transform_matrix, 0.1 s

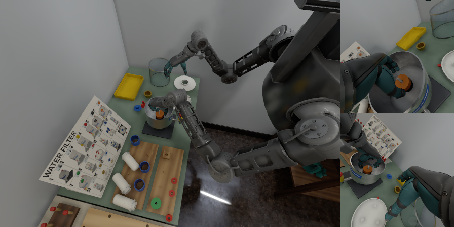R 508 -172 1033, 0 0 -100, 94 35 0, 96, tips 15 -12 123, 21 106 124, 4 106 125, -13 107 122. L 567 17 913, 0 -1 -100, -96 28 0, 58, tips 14 -10 125, 24 -83 125, 6 -84 126, -10 -40 66. Base. Camera 434 517 1638, 8 -56 -82, -98 -19 3
right matrix: -0.345 0.938 -0.004 0.508 0.938 0.345 0.003 -0.172 0.005 -0.002 -1.000 1.033; gripper: 0.096; thumb: 0.015 -0.012 0.123; index: 0.021 0.106 0.124; middle: 0.004 0.106 0.125; ring: -0.013 0.107 0.122
left matrix: -0.276 -0.961 0.001 0.567 -0.961 0.276 -0.006 0.017 0.006 -0.003 -1.000 0.913; gripper: 0.058; thumb: 0.014 -0.010 0.125; index: 0.024 -0.083 0.125; middle: 0.006 -0.084 0.126; ring: -0.010 -0.040 0.066
base: 0.000 0.000 0.000

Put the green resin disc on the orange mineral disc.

right matrix: -0.345 0.938 -0.004 0.508 0.938 0.345 0.004 -0.172 0.005 -0.002 -1.000 1.033
left matrix: -0.276 -0.961 0.001 0.566 -0.961 0.276 -0.006 0.028 0.005 -0.002 -1.000 0.961; gripper: 0.064; thumb: 0.015 -0.007 0.125; index: 0.024 -0.086 0.125; middle: 0.006 -0.087 0.126
